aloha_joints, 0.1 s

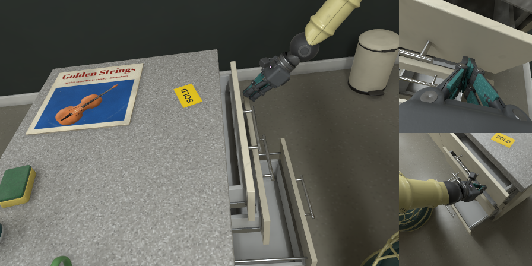R joints 132 13 24 110 -25 9 -19, 808 9 612, 51 50 -70, 71 -71 1, 0. Torso joints 463. Camera 273 671 1295, 56 -43 -71, -70 -70 -13
[2.311, 0.221, 0.427, 1.921, -0.444, 0.153, -0.331, 0.00, 0.463]

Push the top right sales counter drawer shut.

[2.301, 0.210, 0.436, 1.896, -0.440, 0.141, -0.327, 0.00, 0.463]
